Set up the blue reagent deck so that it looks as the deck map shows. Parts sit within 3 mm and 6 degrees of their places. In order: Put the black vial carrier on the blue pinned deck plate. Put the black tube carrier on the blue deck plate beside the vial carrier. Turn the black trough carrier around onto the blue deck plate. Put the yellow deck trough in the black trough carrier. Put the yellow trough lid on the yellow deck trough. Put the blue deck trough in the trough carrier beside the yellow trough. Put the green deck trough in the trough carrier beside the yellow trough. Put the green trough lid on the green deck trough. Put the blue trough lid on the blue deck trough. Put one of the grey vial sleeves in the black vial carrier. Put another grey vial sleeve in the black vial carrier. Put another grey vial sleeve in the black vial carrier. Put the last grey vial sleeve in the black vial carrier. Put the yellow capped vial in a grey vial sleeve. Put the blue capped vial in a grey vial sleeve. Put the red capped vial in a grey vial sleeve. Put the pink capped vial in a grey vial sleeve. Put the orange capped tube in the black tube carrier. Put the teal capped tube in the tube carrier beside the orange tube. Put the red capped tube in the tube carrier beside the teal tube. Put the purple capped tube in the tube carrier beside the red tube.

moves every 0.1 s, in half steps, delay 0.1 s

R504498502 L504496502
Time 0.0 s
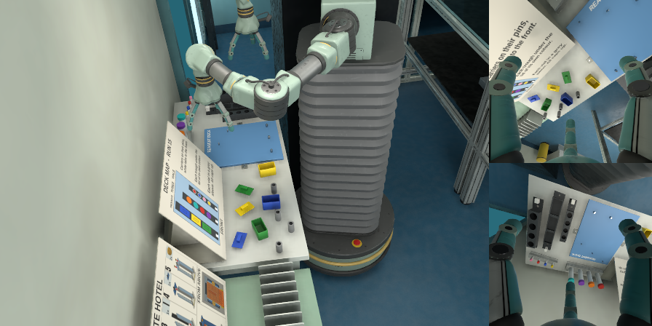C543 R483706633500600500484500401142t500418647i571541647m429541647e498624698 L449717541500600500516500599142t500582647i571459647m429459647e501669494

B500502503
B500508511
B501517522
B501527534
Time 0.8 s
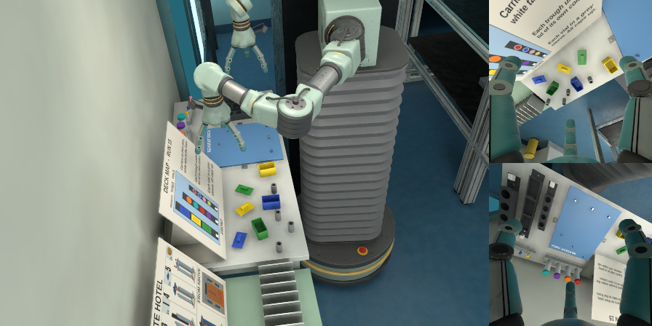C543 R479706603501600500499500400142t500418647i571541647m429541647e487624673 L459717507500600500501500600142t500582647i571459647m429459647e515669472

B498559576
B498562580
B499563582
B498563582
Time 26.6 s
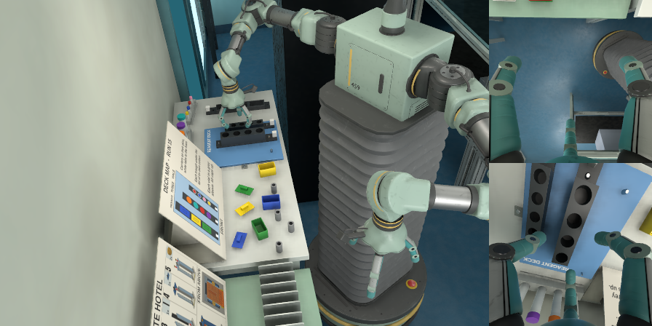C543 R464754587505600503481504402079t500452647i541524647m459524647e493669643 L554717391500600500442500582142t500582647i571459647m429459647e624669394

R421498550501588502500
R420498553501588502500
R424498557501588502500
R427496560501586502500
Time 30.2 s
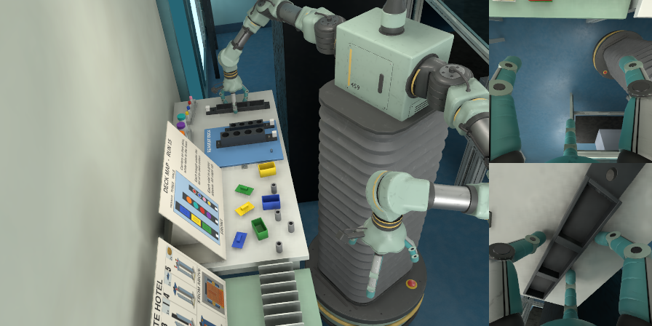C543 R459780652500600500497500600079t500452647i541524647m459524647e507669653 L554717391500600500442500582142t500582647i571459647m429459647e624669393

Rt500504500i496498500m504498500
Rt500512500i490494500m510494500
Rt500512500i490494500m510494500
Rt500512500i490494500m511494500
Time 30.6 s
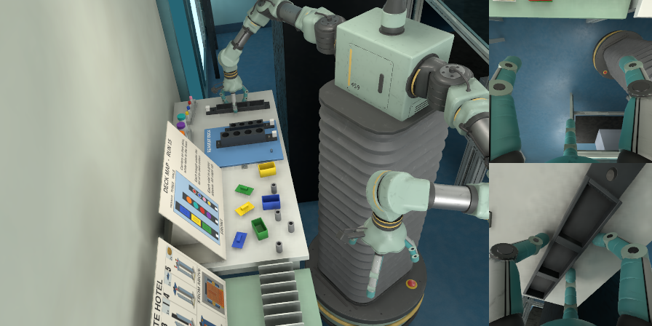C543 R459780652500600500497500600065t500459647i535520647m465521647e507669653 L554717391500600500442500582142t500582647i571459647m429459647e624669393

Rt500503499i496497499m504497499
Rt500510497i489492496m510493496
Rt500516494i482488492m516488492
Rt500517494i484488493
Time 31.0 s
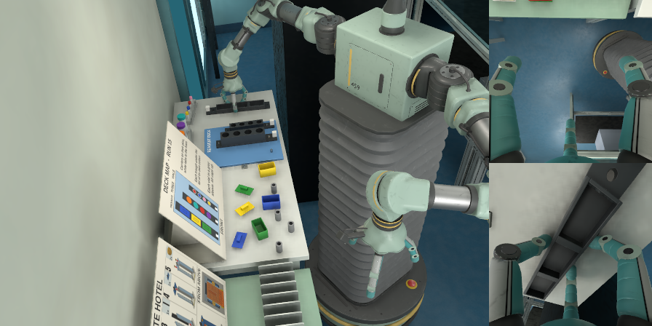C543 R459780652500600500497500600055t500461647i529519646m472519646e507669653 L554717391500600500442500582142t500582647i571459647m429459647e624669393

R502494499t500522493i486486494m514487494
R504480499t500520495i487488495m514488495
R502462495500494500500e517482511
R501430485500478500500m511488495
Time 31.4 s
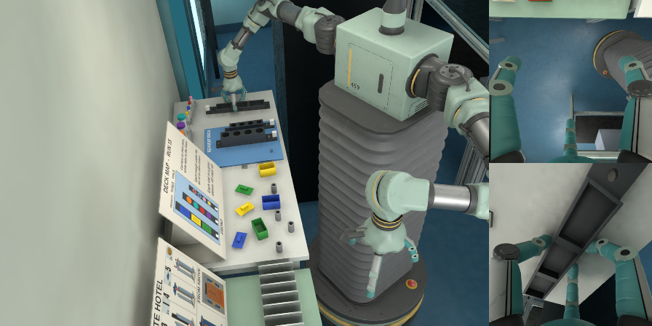C543 R459778651500600500496500600047t500461647i522518644m479517644e507669653 L554717391500600500442500582142t500582647i571459647m429459647e624669393

R499406470500456500500
R496404450500436500500t500520494i492487495m508488495
R494422434500422500500
R492454417500414500500
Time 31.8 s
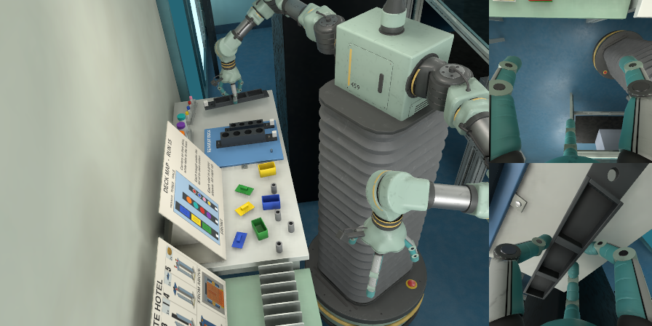C543 R458764646500600500469500595045t500461647i520518644m480518644e514665656 L554717391500600500442500582142t500582647i571459647m429459647e624669393

R491478411500412500500m507487496
R493494404500412500500e466512485
R496496405500412500500i493486496e463514482
R499496404500412500500e462514478
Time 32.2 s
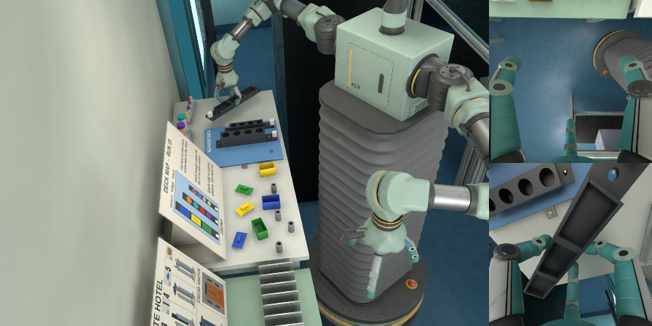C543 R456760630500600500424500565045t500461647i520518644m480517644e512664655 L554717391500600500442500582142t500582647i571459647m429459647e624669393

R502494405500412500500e460512475
R506496405498412501500i493485495m507486495
R508496405497412499500
R515496406499412498500
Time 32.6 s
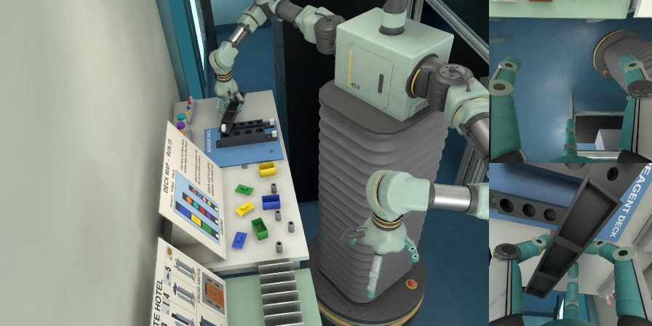C543 R456760613500600500401500516045t500461647i521517644m480517644e506667652 L554717391500600500442500582142t500582647i571459647m429459647e624669393

R517496405500414500500t500521494m506485495
R524496407500414500500
R529496407498412501500
R535496412500412500500i494485495m506486495
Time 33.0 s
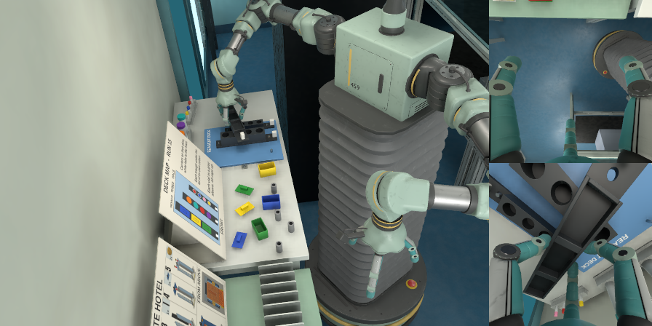C543 R458760596500600500407500463045t500461647i520517644m479516644e498668647 L554717391500600500442500582142t500582647i571459647m429459647e624669393

R540496414500412500500
R542496413500412500500
R542496413500412500500i495485496m505486496
R539496417500412500500e449512447
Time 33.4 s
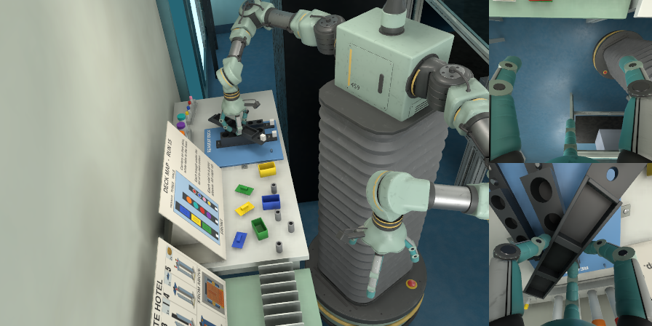C543 R465760581500600500440500420045t500460647i521517644m480516644e491670640 L554717391500600500442500582142t500582647i571459647m429459647e624669394

R536496420500414500500e448506443
R527496432500418500500e453504445
R521496445500426500500e462506451
R512498465500448500500i495485495m504486496e478512470
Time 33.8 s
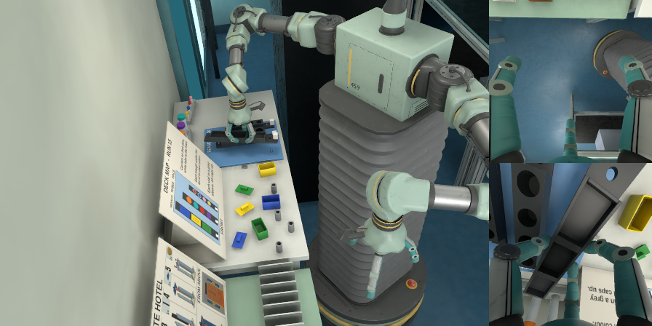C543 R470760567500600500488500401045t500460647i521516644m480516644e482672631 L554717391500600500442500582142t500582647i571459647m429459647e624669394

R507504480500468500500e485510478
R504526494e489514483
R504548499e488520479
R503556501i496485496m503486496e488522481
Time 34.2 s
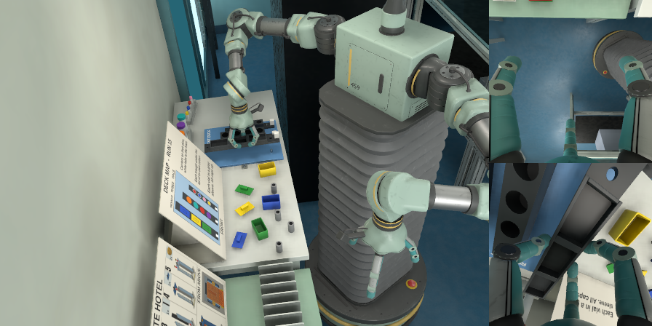C543 R471763563500600500508500400045t500460647i521516644m479516644e479674627 L554717391500600500442500582142t500582647i571459647m429459647e624669394

R503548501e491522482
R501526502498500501500e496514489
Re498504494
Ri497484496m502486497
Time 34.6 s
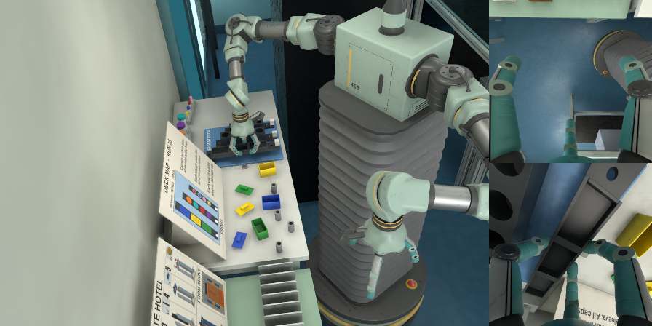C543 R471771563500600500508500400045t500460647i521516644m479516644e477678624 L554717391500600500442500582142t500582647i571459647m429459647e624669394

hold
hold
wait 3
R501496502
hold
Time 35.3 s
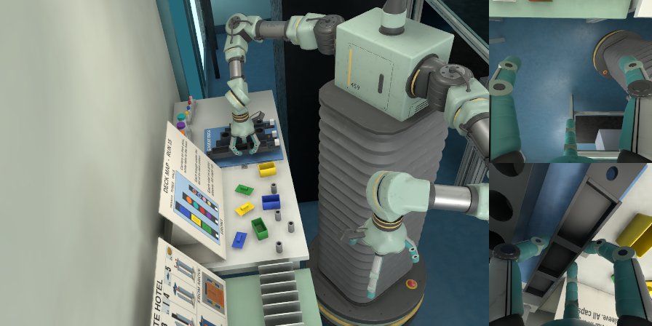C543 R471771563500600499508499400046t500460647i521516644m479515644e478677625 L554717391500600500442500582142t500582647i571459647m429459647e624669394

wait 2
R503498501503500501500i498485496m501485496
R502502499508498503500
R503506497512496508500
R503508497
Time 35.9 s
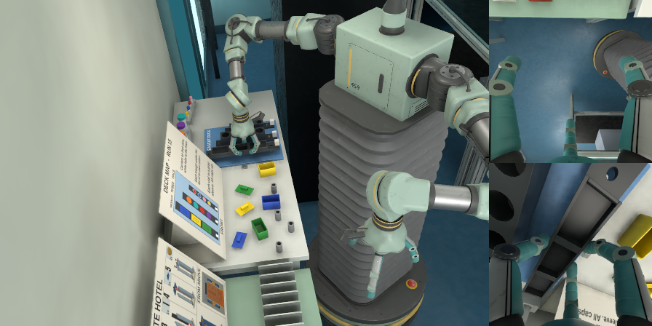C543 R471772563499600502509502400046t500459647i521516644m479515644e477678624 L554717391500600500442500582142t500582647i571459647m429459647e624669394

R504508499
R503508501
R503508501
R503508501
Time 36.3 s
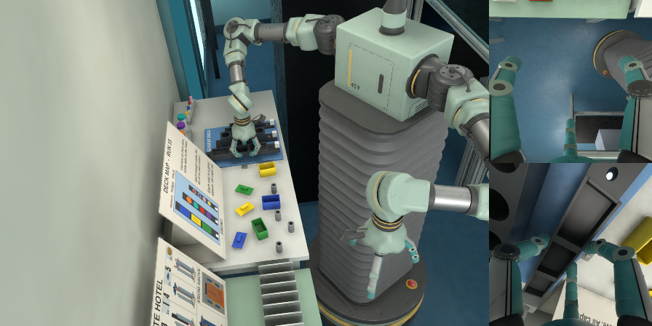C543 R471774563497600505510505401046t500459647i521516644m479515644e476679621 L554717391500600500442500582142t500582647i571459647m429459647e624669394

R501508502
R503508501
R503508501
R503508501
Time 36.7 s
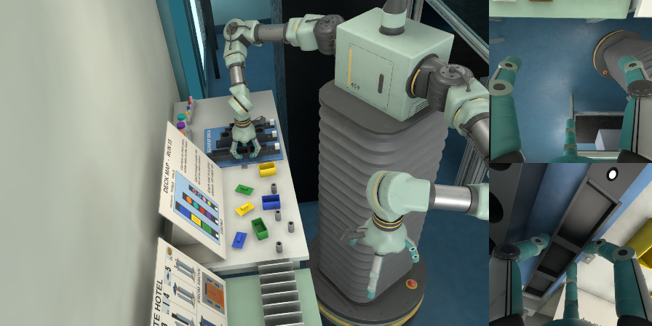C543 R471776563497600505510505401046t500459647i521516644m479515644e475680620 L554717391500600500442500582142t500582647i571459647m429459647e624669394

R503508501
hold
hold
hold
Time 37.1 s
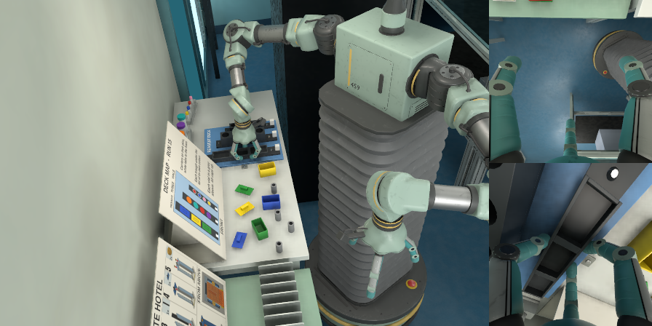C543 R471777563497600505510505401046t500459647i520515644m478515644e475681620 L554717391500600500442500582142t500582647i571459647m429459647e624669394

Rt500512497i498495499m502495499
R501498502t500501500i500500501m501500500
R501496502t500499500i501501500m499501500
R501494502t500498500i503501500m497501500
Rt500497500i504501500m496501500
R503492501t500493499i513505501m487505501
R503482501t500492500i518506502m483507502
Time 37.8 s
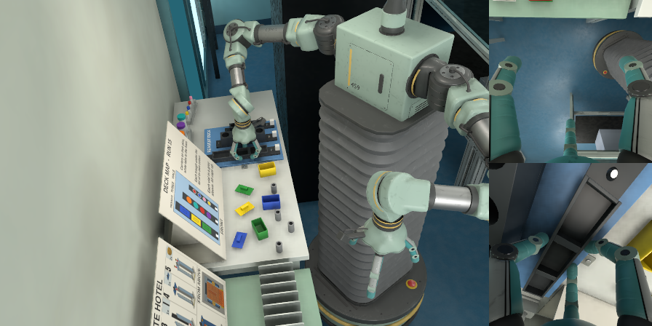C543 R471777563497600505510505401053t500455647i523518644m475517644e475681620 L554717391500600500442500582142t500582647i571459647m429459647e624669394

R504468499t500497500m487506502
R509446490t500502500m493503501
R521432477500498500500i503501501
R540438454497496499500m498500500
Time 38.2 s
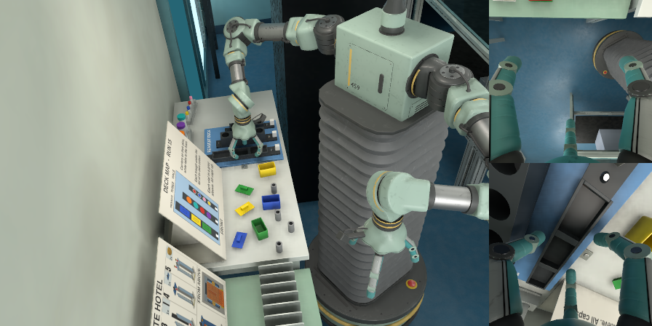C543 R472771562497600505510505401077t500451647i539523646m461523646e476679621 L554717391500600500442500582142t500582647i571459647m429459647e624669394

R558458433497494497500
R571480417496492495500
R575490411496490495500e457514405
R568496420496492495500
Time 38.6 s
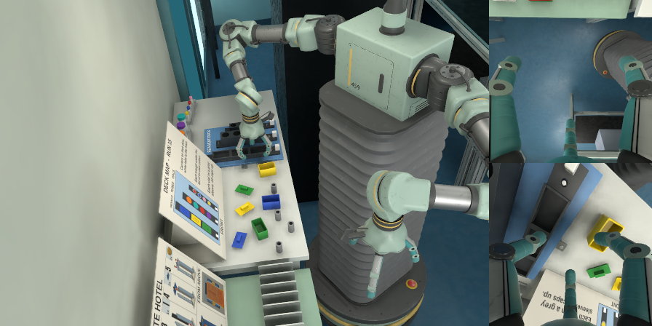C543 R481764550498600503514503401078t500452647i540524647m460523646e472678615 L554717391500600500442500582142t500582647i571459647m429459647e624669394

R557498435497494497500
R536502460
R523506481497498499500
R509514496
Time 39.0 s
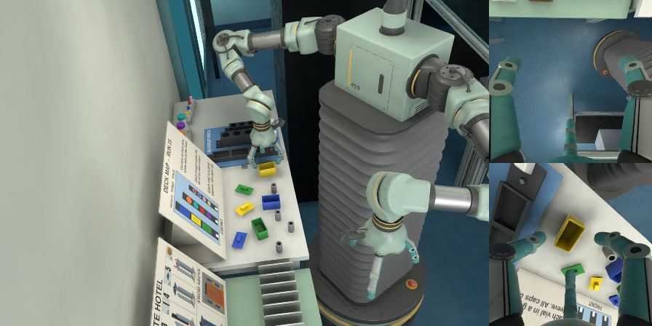C543 R490764539499600501517501401078t500452647i540524647m460523646e466681600 L554717391500600500442500582142t500582647i571459647m429459647e624669394

R504522500
R501518502
hold
hold
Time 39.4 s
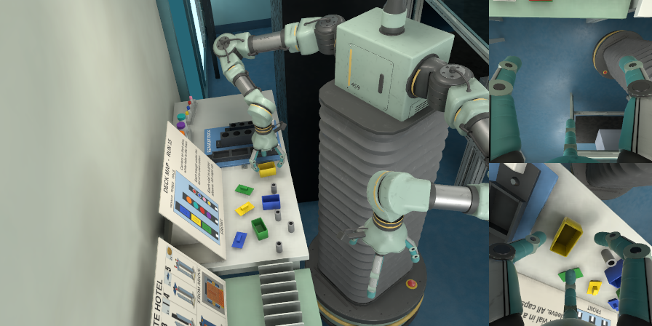C543 R491768539500600500517500401078t500452647i540524647m460523646e466683599 L554717391500600500442500582142t500582647i571459647m429459647e624669394

hold
hold
R501502504500498500500
R502508506
R502518506
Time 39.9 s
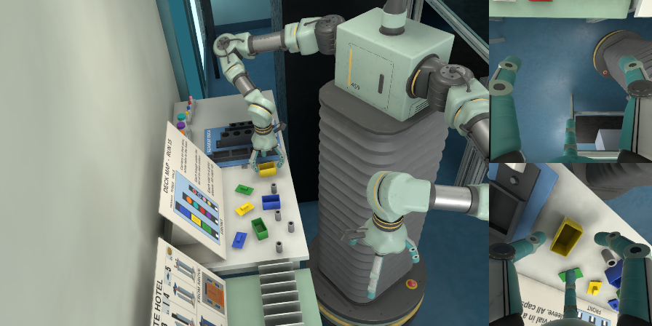C543 R491768539500600500518500402078t500452647i540524647m460523646e466683599 L554717391500600500442500582142t500582647i571459647m429459647e624669394

R503526503
R503532501
R501532502
R501526502
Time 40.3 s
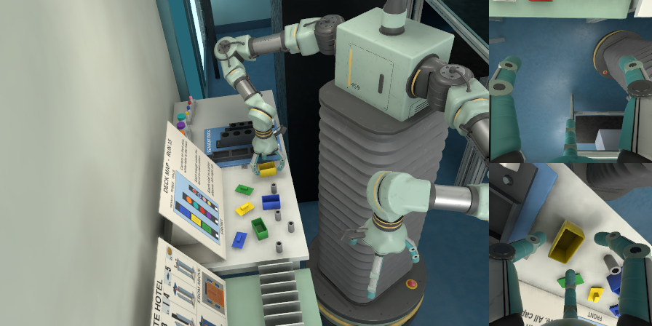C543 R491773539500600501518501402078t500452647i540524647m460523646e467686599 L554717391500600500442500582142t500582647i571459647m429459647e624669394

R501516504
hold
hold
hold
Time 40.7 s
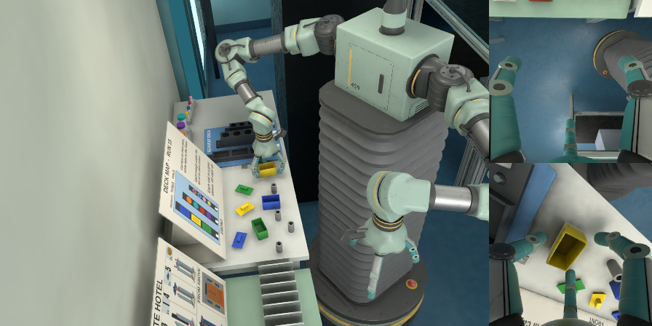C543 R491776539500600500518501402078t500452647i540524647m460523646e467688598 L554717391500600500442500582142t500582647i571459647m429459647e624669394

R503498501t500504500i497497500m504498500
Rt500512500i490494500m510494500
Rt500512500i490494500m510494500
Rt500513500i489494500m510494500
R501498502t500512500i489494500m510494500
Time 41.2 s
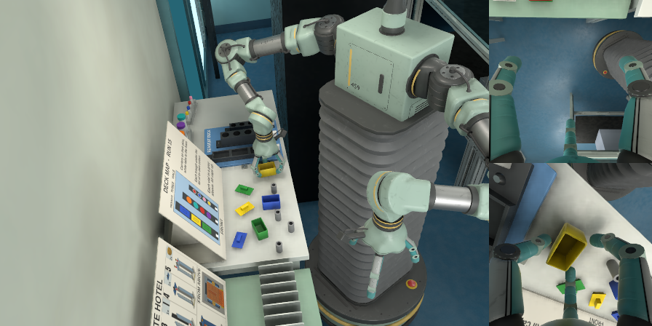C543 R491776539500600500518500402060t500462647i533519647m467519647e467688598 L554717391500600500442500582142t500582647i571459647m429459647e624669394

Rt500504499i496498499m503498499
Rt500505497i495496497m506496497
Rt500509496i491493496m510493496
R501496502t500510496i491492496
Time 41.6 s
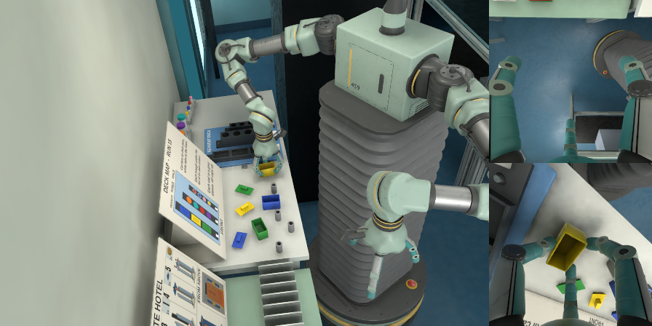C543 R491776539500600500518500402047t500468647i526517646m473516646e467688598 L554717391500600500442500582142t500582647i571459647m429459647e624669394

R499484503t500512497i492491497m507493498
R497468508i495492498m504493498
R482440520497502499500t500511497i498493499m503492498
R463422538495504498500m502491498
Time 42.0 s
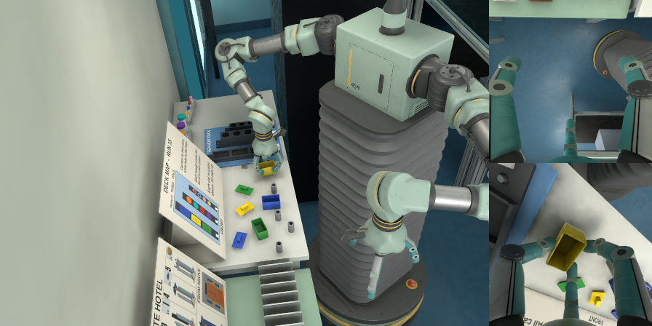C543 R491774539500600500518500402040t500468647i521515645m478516645e467687599 L554717391500600500442500582142t500582647i571459647m429459647e624669394

R439422560494506496500
R426440576493508494500i498492498m502491498
R415466586493510492500
R411484586491510493500
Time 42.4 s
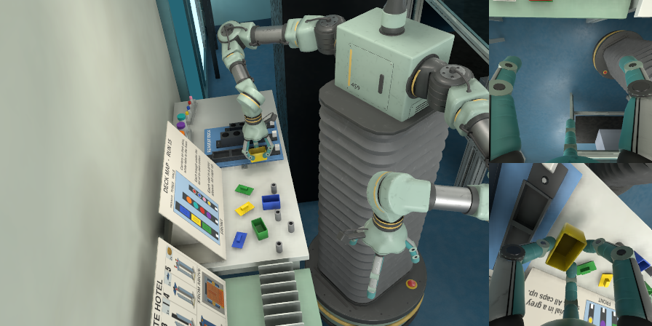C543 R482762548502600497515497401041t500468647i521515645m478515645e472677614 L554717391500600500442500582142t500582647i571459647m429459647e624669394

R422496575492510495500t500512496i500492498m501491498
R439498560
R465504537497504499500
R482510520
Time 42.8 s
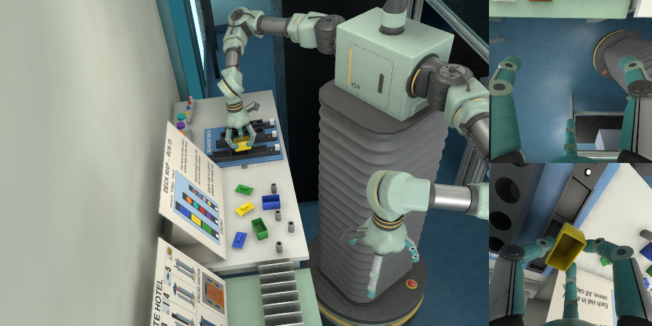C543 R468760561506600492509491401041t500467647i521514645m477514645e480673629 L554717391500600500442500582142t500582647i571459647m429459647e624669394

R496520506i501492499m500491498
R501526502
R503520501
hold
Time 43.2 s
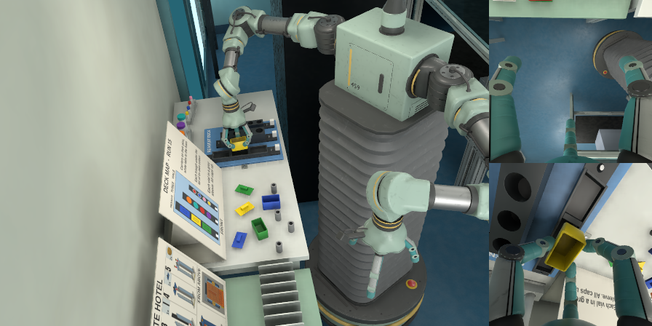C543 R466763564506599491508491401041t500467647i522513645m477514645e481674630 L554717391500600500442500582142t500582647i571459647m429459647e624669394

R503500501
hold
hold
R504500499503500501500
R505504496510500503500
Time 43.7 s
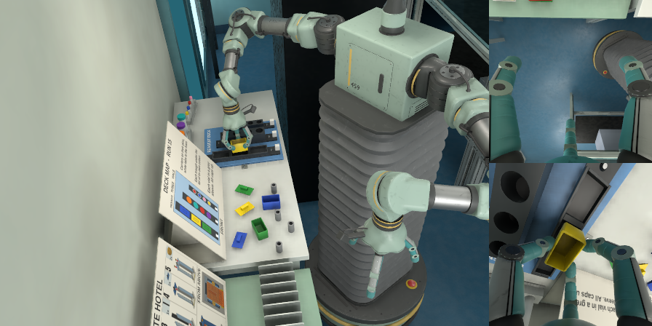C543 R466765564506599491508491401041t500467647i522513645m477513645e481674629 L554717391500600500442500582142t500582647i571459647m429459647e624669394

R504506494511500502500
R503508497
R500508500
R498508505
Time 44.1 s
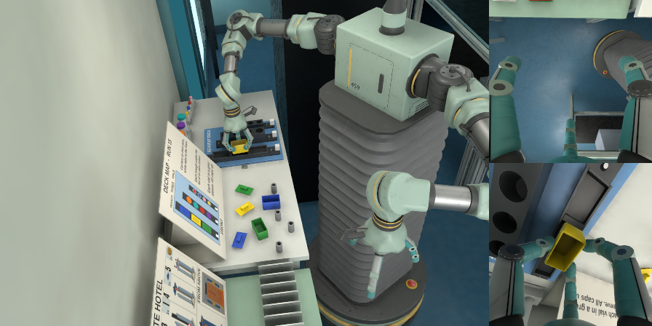C543 R466766563505600497508496400041t500467647i522513645m477513645e478675626 L554717391500600500442500582142t500582647i571459647m429459647e624669394

R497506508
R495506508
R494506507503502501500
R498508501506502504500
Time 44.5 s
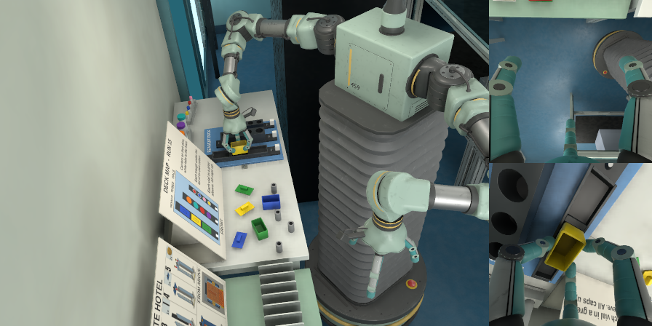C543 R465768564505600497508496400041t500467647i522513645m477513645e478676626 L554717391500600500442500582142t500582647i571459647m429459647e624669394

R503508497509500507500
R507510495513500510500
R507510495512500508500
R507510497
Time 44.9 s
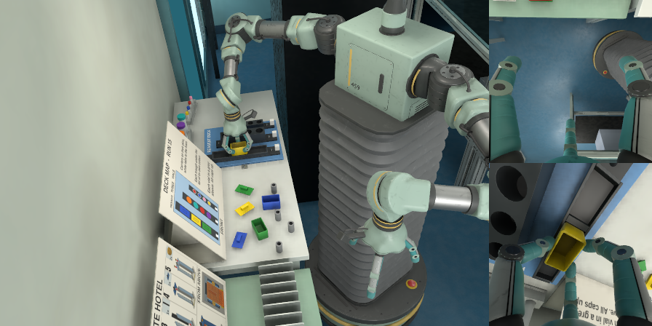C543 R465770564502600502508501400041t500467647i522513645m477513645e477677624 L554717391500600500442500582142t500582647i571459647m429459647e624669394

R506508500
R504506500t500514495m500492499
R503504501
R503502501
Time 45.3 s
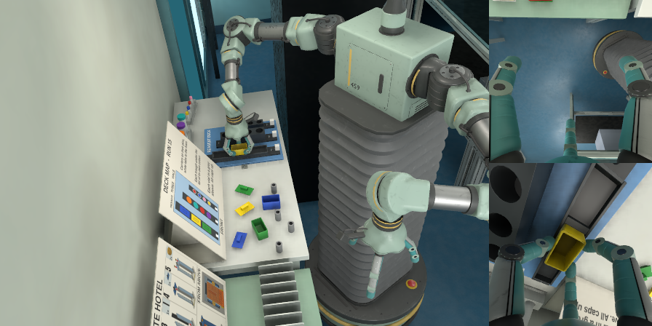C543 R465772563500600505507505400041t500467647i522513645m477513645e476678621 L554717391500600500442500582142t500582647i571459647m429459647e624669394

R503500501
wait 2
Rt500509498i500496500m501496500
R503496501t500501500i500499500m500499500
R503494501t500499500i501501500m499501500
Rt500498500i503501500m497501500
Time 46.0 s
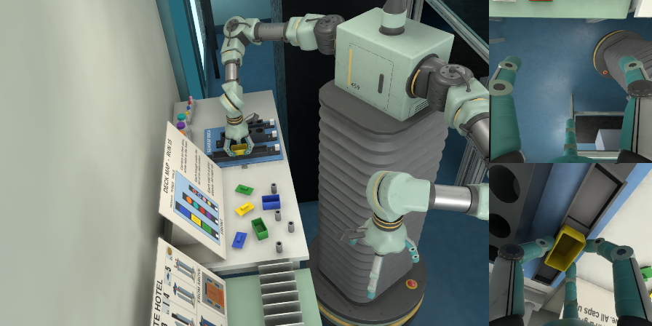C543 R466772563500600505508505400042t500466647i521514645m477514645e476678621 L554717391500600500442500582142t500582647i571459647m429459647e624669394

R501494502t500497500i504501500m496501500
R500490500t500494499i509504500m492504500
R502478499i509504501m492504501
R503466497t500499500i508504501m493504501
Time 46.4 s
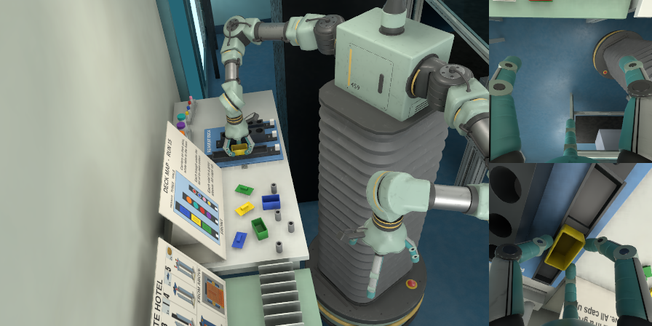C543 R465771563500600505507505400051t500461647i526516645m473516645e476678621 L554717391500600500442500582142t500582647i571459647m429459647e624669394

R504456483500506500500i505502501
R505456462500516500500e481484473
R509468428498530501500e464488441
R511482399498542501500
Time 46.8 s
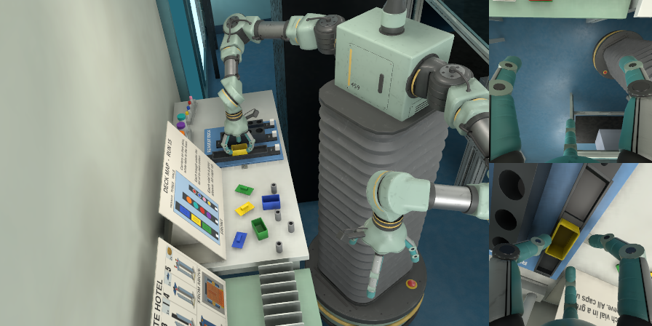C543 R466765560500600505504505400062t500460647i534519646m466520646e475676621 L554717391500600500442500582142t500582647i571459647m429459647e624669394

R513494377498554501500
R514498370497560499500
R514498368496562501500
R514496370496562501500
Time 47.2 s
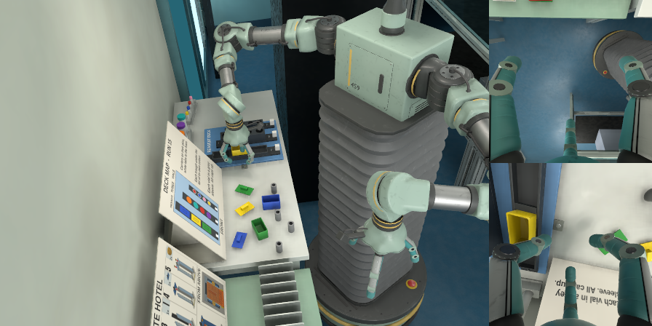C543 R467763541501600504475504403063t500460647i534519646m466520646e467676603 L554717391500600500442500582142t500582647i571459647m429459647e624669394

R514496370496562501500
R517500371496560501500
R516512374496558501500
R513526384496552501500
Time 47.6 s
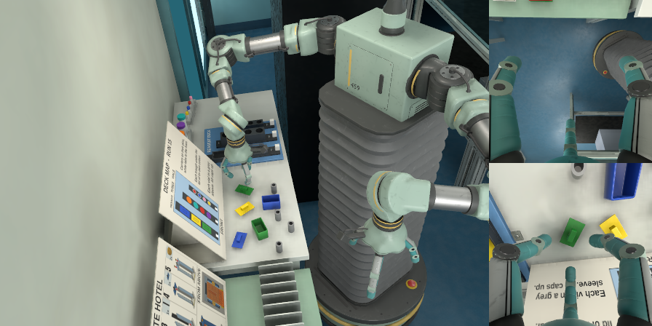C543 R469763517501600502440502420063t500460647i534519646m466520646e462677581 L554717391500600500442500582142t500582647i571459647m429459647e624669394

R510538408496540501500
R507538440498526501500
R506526470
hold
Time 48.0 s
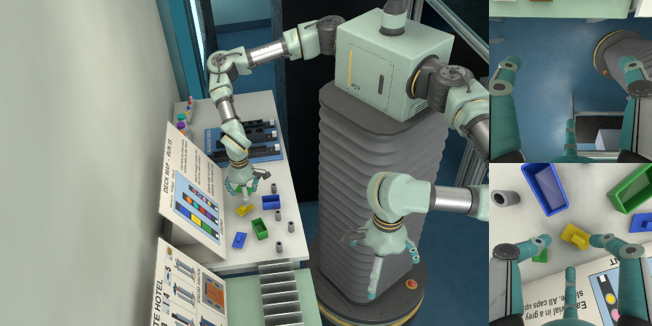C543 R471769499501600501421501438063t500460647i534519646m466520646e463682563 L554717390500600500442500582142t500582647i571459647m429459647e624669394

hold
R500498504498500501500
hold
hold
